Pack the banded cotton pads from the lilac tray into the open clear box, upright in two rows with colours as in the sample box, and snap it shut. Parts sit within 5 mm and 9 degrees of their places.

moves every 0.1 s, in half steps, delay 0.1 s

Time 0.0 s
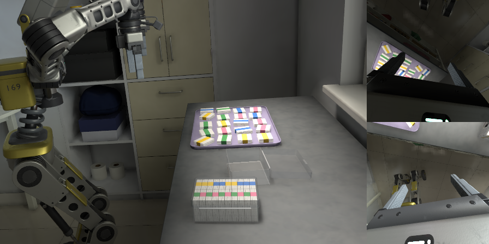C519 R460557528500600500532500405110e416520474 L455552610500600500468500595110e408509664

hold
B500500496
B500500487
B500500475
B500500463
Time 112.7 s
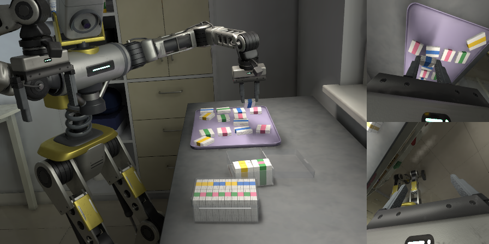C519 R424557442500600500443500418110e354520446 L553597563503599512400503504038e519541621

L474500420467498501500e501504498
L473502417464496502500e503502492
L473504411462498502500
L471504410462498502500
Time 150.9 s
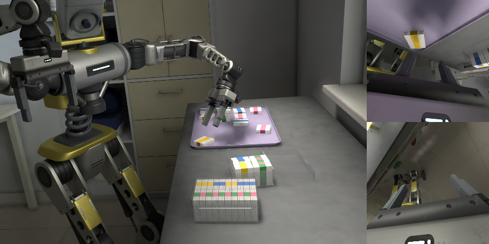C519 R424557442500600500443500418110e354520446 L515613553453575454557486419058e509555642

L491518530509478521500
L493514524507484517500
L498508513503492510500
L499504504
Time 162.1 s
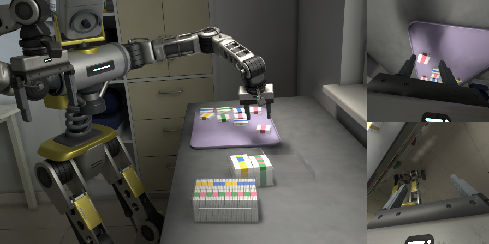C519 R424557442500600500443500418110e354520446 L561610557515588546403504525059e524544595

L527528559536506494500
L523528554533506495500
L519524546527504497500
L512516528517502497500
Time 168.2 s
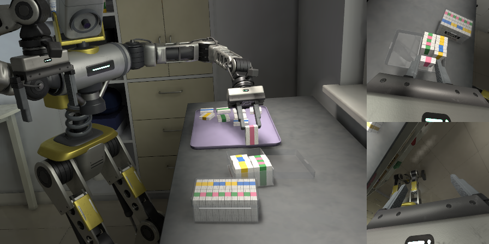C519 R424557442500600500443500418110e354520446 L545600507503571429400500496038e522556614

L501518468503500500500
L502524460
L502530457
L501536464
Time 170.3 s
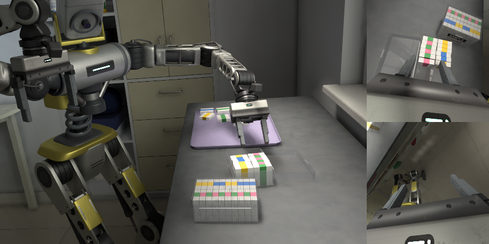C519 R424557442500600500443500418110e354520446 L545606498503574433400504500059e524556605

L491496587521520481500
L490498589522520479500
L492496590522522479500
L495496590523522482500
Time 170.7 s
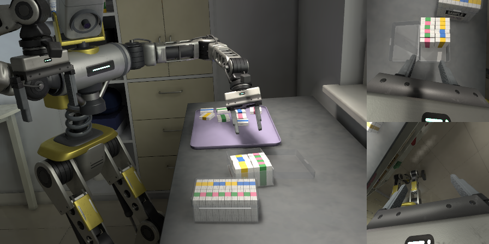C519 R424557442500600500443500418110e354520446 L543605517506583445403518516059e521552618

L496498591523520482500
L496500591523520482500
L497498589521522481500
L499498590522522479500
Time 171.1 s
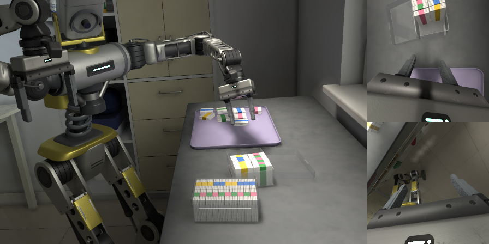C519 R424557442500600500443500418110e354520446 L542604534510589456409526533059e517550628

L501500592524520480500
L503500591523520482500
L506500588521520481500
L505500585521520481500
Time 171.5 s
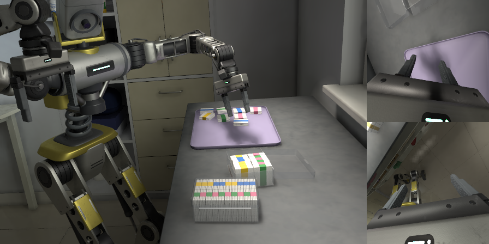C519 R424557442500600500443500418110e354520446 L542604557519594471422533554059e508550643

L502500583520520482500
L503500581519518484500
L502502583520518482500
L500506586521520481500
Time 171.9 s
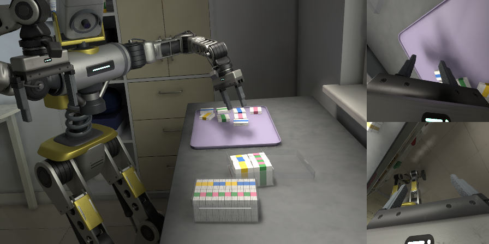C519 R424557442500600500443500418110e354520446 L543604575529594481436533569059e498551653

L496508591523520482500
L493510591523520482500e427514544
L490514589522520479500e418518542
L487514589522520479500e412512540
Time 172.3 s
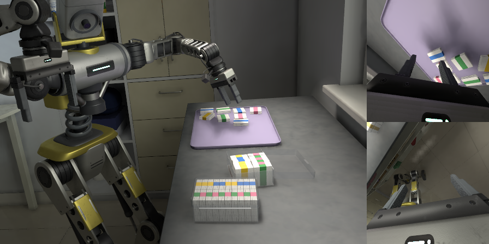C519 R424557442500600500443500418110e354520446 L542606595541591492453529583059e482554664

L485516590521522481500e405504533
L482518590523522482500
L481518588522520479500
L479520588522520479500
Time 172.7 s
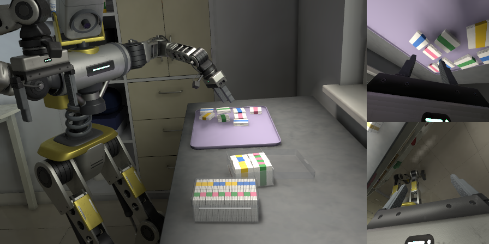C519 R424557442500600500443500418110e354520446 L539610615553585499471520594059e459554670

Re500500500 L477522590521520481500e393488505
L476524589521520481500e398488498
L477522580520518482500e414490493
L481518565518516486500e433488491
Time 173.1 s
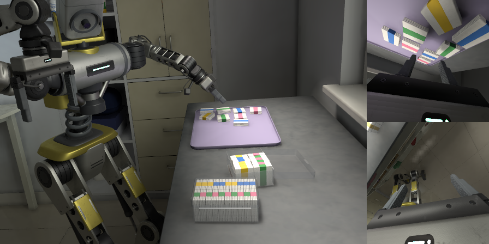C519 R424557443500600500443500418110e354520446 L534615634566575503488507599059e438551670

L486512544511510491500e456492493
L493508524505504496500e478498496
L497502510501502498500
hold
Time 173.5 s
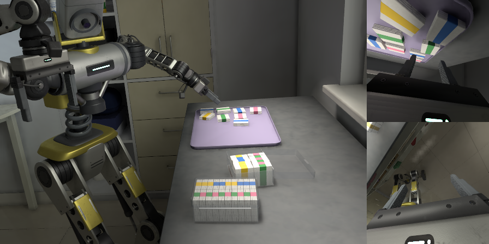C519 R424557442500600500443500418110e354520445 L531617643570571503495500600059e431550668

L500500500
hold
hold
L511506498
L523514499
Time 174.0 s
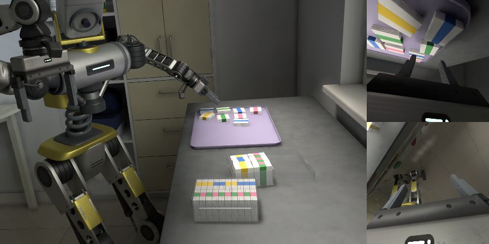C519 R424557442500600500443500418110e354520445 L531617643570571503496500600059e431550668

L533524499
L536528498501500498500
L524528500
L510526500
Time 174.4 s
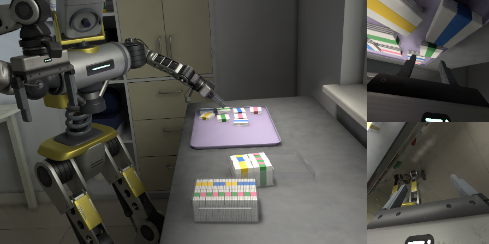C519 R424557442500600500443500418110e354520445 L538623643571570503495500600059e440556670

L503518500
L500510500
L501504496
L500502490
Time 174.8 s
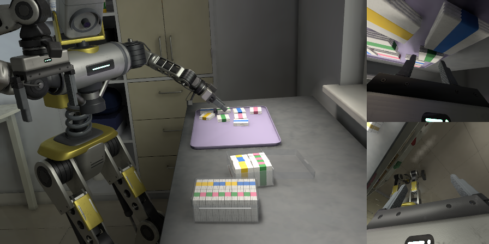C519 R424557442500600500443500418110e354520445 L539626642571570503495500600059e441558670

L501500486
L501500486
L499500487
L498500489
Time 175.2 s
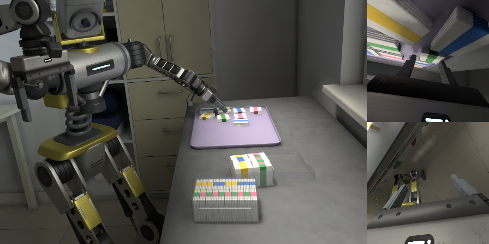C519 R424557442500600500443500418110e354520445 L539626639571570503496500600059e441559670

L491502496
L483506500e482506497
L476510502e474508496
L473508503500500500494e472504495
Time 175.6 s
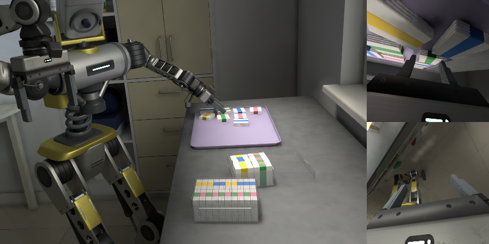C519 R424557442500600500443500418110e354520446 L535627639571570503495500600059e438561669

L479506502e478500496
L486506502e487500498
Le494502498
hold
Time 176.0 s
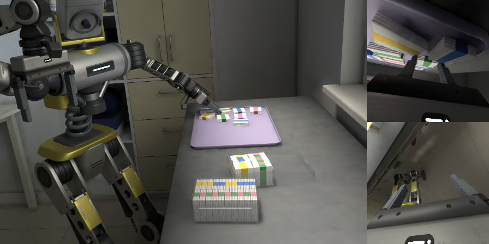C519 R424557442500600500443500418110e354520446 L532628639571570504495500600053e435561669

hold
L500500500500500500484
hold
hold
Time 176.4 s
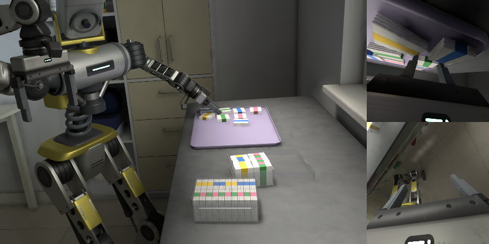C519 R424557442500600500443500418110e354520446 L532628639571570503495500600042e435561669

hold
hold
hold
L500488500
L501474498
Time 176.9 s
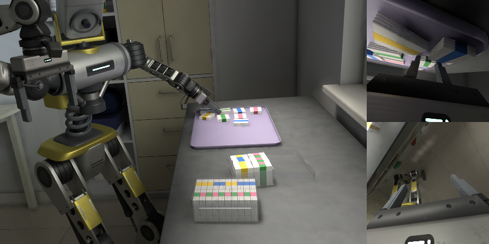C519 R424557442500600500443500418110e354520446 L532628639571570503495500600037e435561669

L504450491498498503500
L507434480494494505500
L516436457487488511500e541474508
L524448436480482518500e570496509
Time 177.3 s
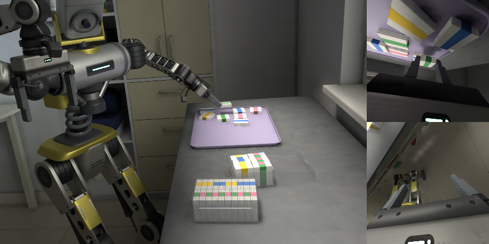C519 R424557442500600500443500418110e354520446 L533618637569572503493502600037e436553670

L525456424478480521500e586506507
L526458423479480519500e595506502
L525462424479478519500e602508492
L522464425479478519500e599510485
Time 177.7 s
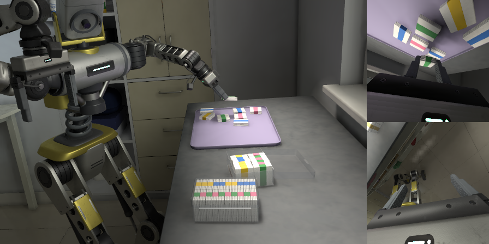C519 R424557442500600500443500418110e354520446 L539606620557582500476517596037e460554670

L518470424479480519500
L515474424478480521500
L513478423478480521500
L509482423477480518500
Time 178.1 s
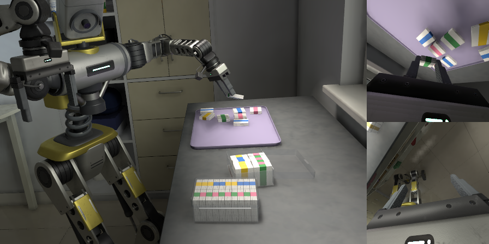C519 R424557442500600500443500418110e354520446 L543600603543590494457527586037e480554664

L504486422477478518500
L502490422479478519500
L502494422478480521500
L499496423478480521500
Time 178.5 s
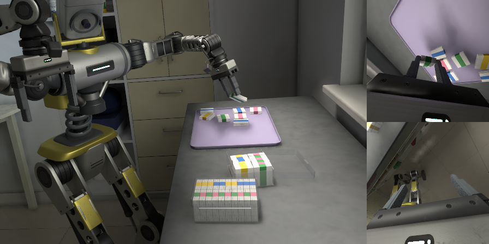C519 R424557442500600500443500418110e354520446 L543597586531594485440532573037e494551656

L498498424479480519500
L496500426478482516500
L496500426478480516500
L496500423479480519500
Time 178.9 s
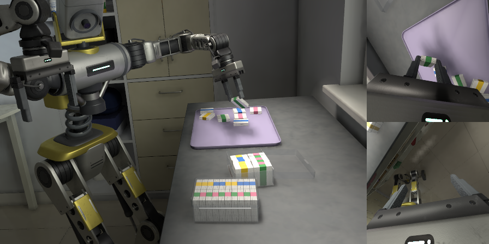C519 R424557442500600500443500418110e354520446 L543597569521594473425533557037e503550648

L498502420478480521500
L500504421476480520500e531494461
L502504422477480518500e529494459
L502504422479480519500e528498461
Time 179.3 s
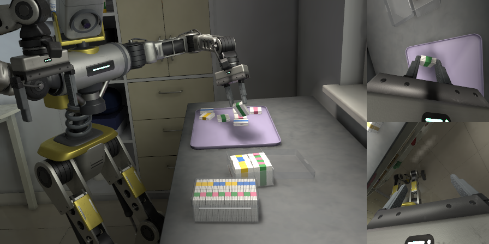C519 R424557442500600500443500418110e354520446 L543597552512591460412528539037e510549639

L502504422479478519500
L503506424477478518500
L504506422476480520500
L504506422478480521500
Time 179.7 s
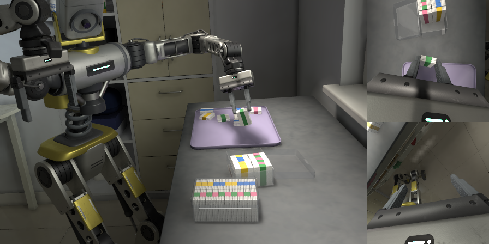C519 R424557442500600500443500418110e354520446 L543598534506585447404520520037e516551630

L506506423479478519500
L508506424477478518500
L507506431478482516500
L506506443482486514500
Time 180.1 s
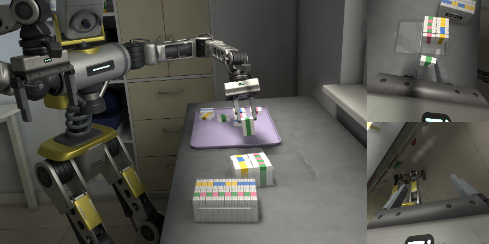C519 R424557442500600500443500418110e354520446 L544600519504577436400508504037e519553623

L504504464489490509500
L500500483495494504500
hold
L500500500
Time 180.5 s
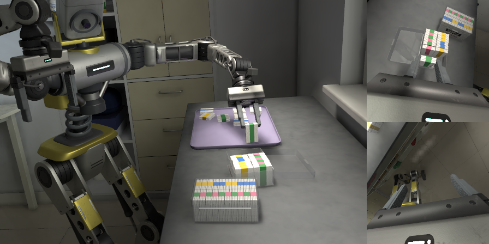C519 R424557442500600500443500418110e354520446 L545600510503571429400500495037e521555618

hold
hold
L500504490
L499510477
L498516464
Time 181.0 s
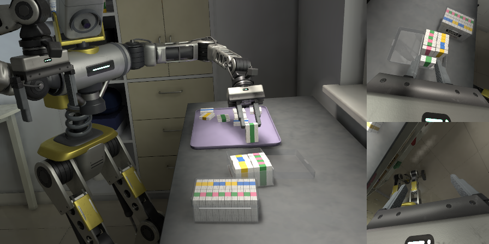C519 R424557443500600500443500418110e354520446 L545601509503571429400500495037e522556615

L500520458e509502460
L501522461500502500500e509504457
L501524468
L501530478
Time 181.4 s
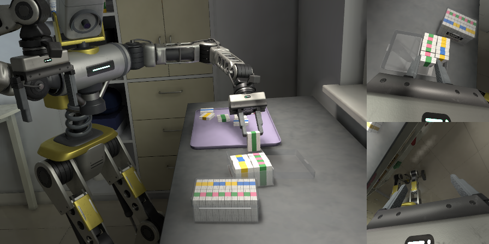C519 R424557442500600500443500418110e354520446 L545605500503571429400500496037e523557607

L501534486
L500538490
L500540493
L499528494
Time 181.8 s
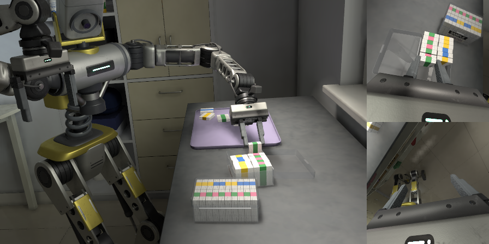C519 R424557442500600500443500418110e354520446 L545613497503571429400500496037e523561604

L501514496
L501504496
hold
L500500500
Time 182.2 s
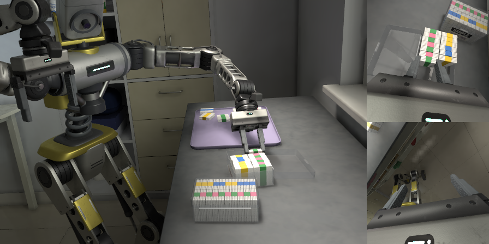C519 R424557442500600500443500418110e354520446 L545616496503571429400500496037e523562603

hold
L500500500502500501518
hold
hold
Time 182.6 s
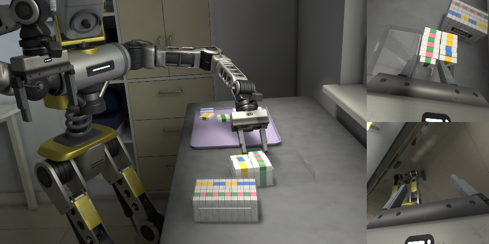C519 R424557442500600500443500418110e354520446 L545616496502571430400500496055e523562602

hold
hold
L500492500
L500482500
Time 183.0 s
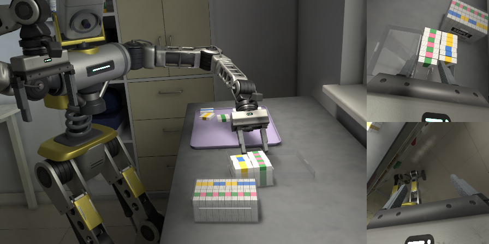C519 R424557442500600500443500418110e354520446 L545616496502571430400500496055e523562602

L500466500
L500454500
L500454500
L502464501
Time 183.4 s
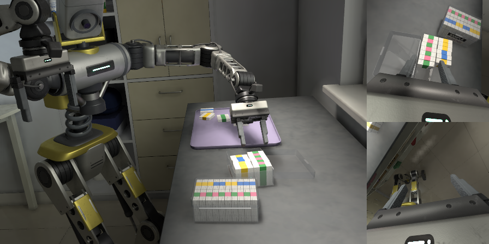C519 R424557442500600500443500418110e354520446 L545607496503571430400500496055e524558603

L500478500
L500488500
hold
hold
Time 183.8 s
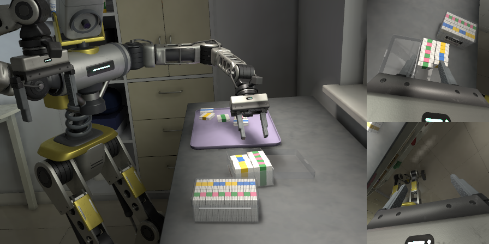C519 R424557442500600500443500418110e354520446 L545604496502571430400500496055e524557604

hold
B500500504
B500500516
B500500533
R502500501 L502500504 B500500548
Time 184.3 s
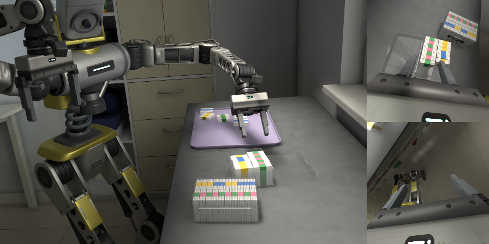C519 R429557443500600500447500415110e359520443 L548604503506571430400500491055e521557609

R503500502 B500500559
B500500565
L500500500 B500500565
B500500561
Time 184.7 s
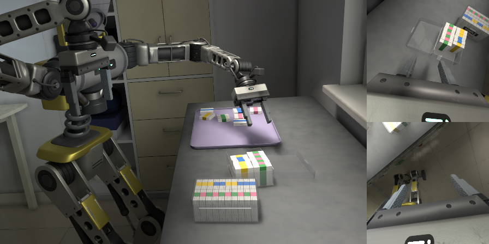C519 R451557450500600500464500407110e382520436 L556604531519571432404500473055e509557630

B500500552
B500500538
L500500497 B500500521
R500500497
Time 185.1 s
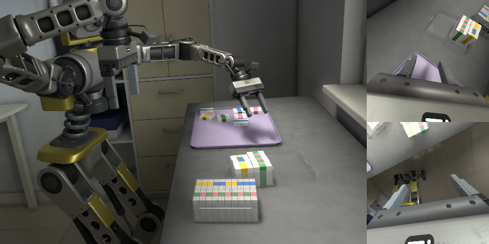C519 R463557456500600500475500403110e396520434 L558604549527571435408500462055e501557641

R498500496 L500500497
L500500497
hold
hold
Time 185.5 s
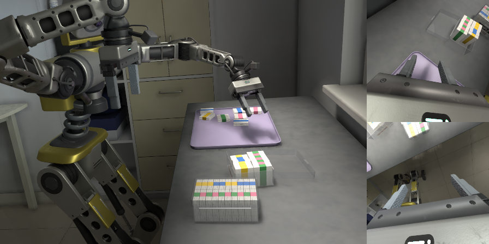C519 R463557455500600500475500403110e397520434 L558604549527571435408500461055e500557642

L496500509506502499500
L488500521513506499500
L479500536523510499500
L472500546530512499500
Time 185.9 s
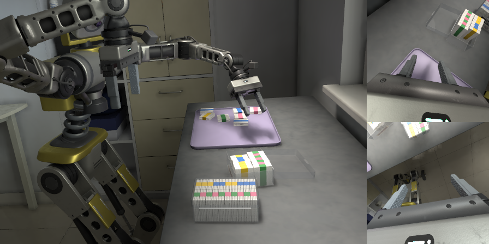C519 R463557455500600500476500403110e397520434 L556604553525577441406504465055e499554643

L467500553534514500500
L469500554536516498500
L469500554534516497500
L469500554533514499500
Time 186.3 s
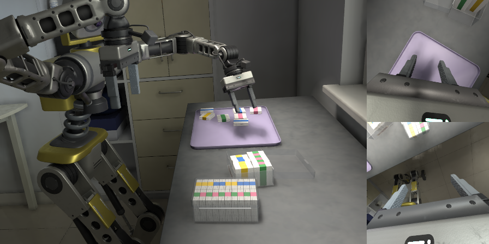C519 R463557455500600500475500403110e397520434 L549604565521589460403513478055e497549647

L469500554534514500500
L469500554534514500500
L469500554536514498500
L468500551536516498500
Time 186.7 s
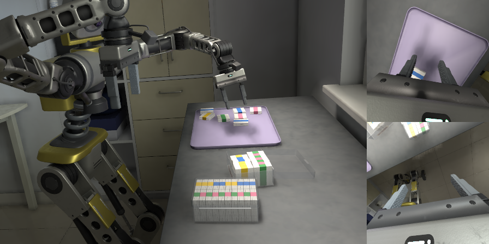C519 R463557455500600500475500403110e397520434 L542604577519597483402518493055e496545649

L469500549533514499500
L471502551532512501500
L470502552533514499500e495484504
L470506552534516500500e495482504
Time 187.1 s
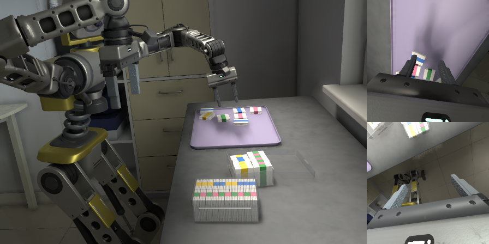C519 R463557455500600500476500403110e397520434 L535604588519598505402518508055e494542650

L470508552534514500500
L469512554534514497500
L467516553534514497500
L467518553534514500500
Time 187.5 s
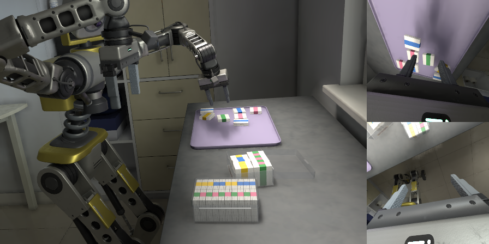C519 R463557455500600500476500403110e397520434 L528607600522593528404516524055e493540652

L470520552534514500500
L469522554536514498500
L467526553536514498500
L468528551533514499500
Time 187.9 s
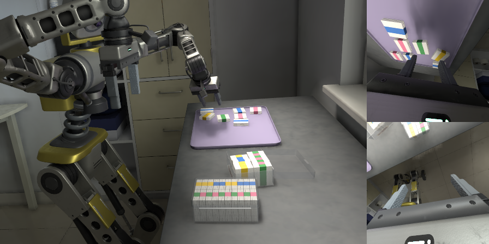C519 R463557455500600500475500403110e397520434 L521612612527583549408508537055e494542652

L472526549530514499500
L476524544527512500500
L482516529518508498500
L492508511508504499500
